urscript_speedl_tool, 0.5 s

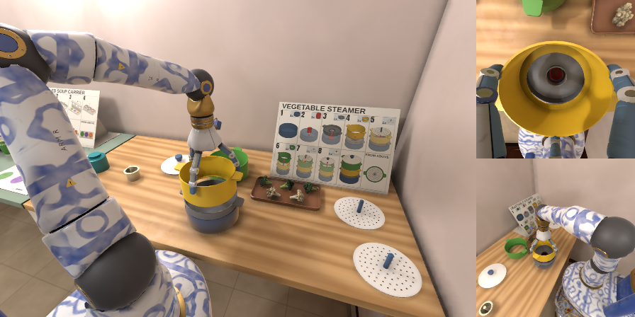R -101 374 561, -1 100 0, 66 0 -75, 142, tips 0 -88 142, 76 43 142, -78 44 141. Base. Camera 540, -2 51 86, 100 3 0

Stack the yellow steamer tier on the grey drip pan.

speedl(in_tool([0.001, 0.005, 0.045, 0.00, 0.00, 0.00]), a=5)
rq_move(0)
set_thumb([0.000, 0.000, 0.000])
set_index([0.000, 0.000, 0.000])
set_middle([0.000, 0.000, 0.000])
set_base([0.000, 0.000, 0.000])
